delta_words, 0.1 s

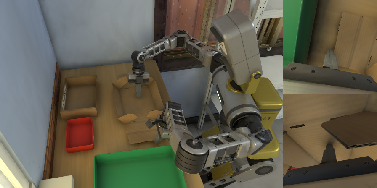R -25 923 972, -2 91 -42, 98 10 18, 0. L 64 923 662, -26 97 -4, -15 0 99, 0. Base. Camera 940, -1 69 73, 100 1 0

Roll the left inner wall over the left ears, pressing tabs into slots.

R right 1 down 15 near 3 tipright 1 open 1 L up 4 away 8 tipaway 3 ccw 4 B500500500
